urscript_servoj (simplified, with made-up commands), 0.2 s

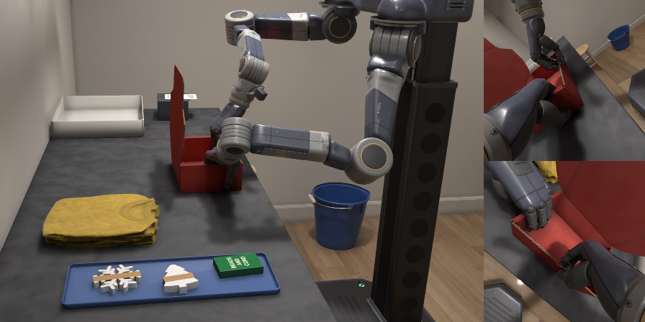R joints 13 85 -106 95 58 -69 81, 442 24 834, -22 -4 -97, 96 18 -22, 0, tips 16 40 123, 22 54 125, 4 52 123, -12 49 121, -27 52 109. L joints 51 40 -59 75 84 -87 -79, 473 164 801, 1 -23 -97, -5 97 -23, 4, tips 15 -39 123, 20 -57 124, 4 -59 124, -13 -60 121, -28 -62 109. Torso joints 539. Base. Camera 690 1541 1355, -17 -93 -33, -98 17 3
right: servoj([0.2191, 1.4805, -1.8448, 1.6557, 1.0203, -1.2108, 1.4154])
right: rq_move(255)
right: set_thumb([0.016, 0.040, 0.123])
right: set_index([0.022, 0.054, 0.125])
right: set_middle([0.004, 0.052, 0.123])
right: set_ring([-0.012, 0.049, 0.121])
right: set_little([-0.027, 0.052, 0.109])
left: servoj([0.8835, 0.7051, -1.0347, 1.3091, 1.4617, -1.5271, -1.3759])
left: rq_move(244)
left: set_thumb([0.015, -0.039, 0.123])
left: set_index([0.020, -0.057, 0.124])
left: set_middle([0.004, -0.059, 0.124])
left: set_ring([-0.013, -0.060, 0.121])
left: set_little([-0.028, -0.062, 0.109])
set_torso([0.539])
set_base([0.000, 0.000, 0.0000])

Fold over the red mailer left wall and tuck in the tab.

right: servoj([0.2137, 1.4712, -1.8521, 1.6479, 1.0197, -1.2033, 1.4134])
right: set_thumb([0.017, 0.067, 0.109])
right: set_index([0.020, 0.038, 0.118])
right: set_middle([0.005, 0.049, 0.122])
right: set_ring([-0.011, 0.046, 0.120])
left: servoj([0.8833, 0.6947, -1.0196, 1.2924, 1.4941, -1.5309, -1.3983])
left: rq_move(255)
left: set_thumb([0.019, -0.068, 0.108])
left: set_index([0.021, -0.045, 0.119])
left: set_middle([0.004, -0.056, 0.123])
left: set_ring([-0.013, -0.059, 0.120])
left: set_little([-0.028, -0.058, 0.108])
set_base([0.000, 0.000, 0.0003])
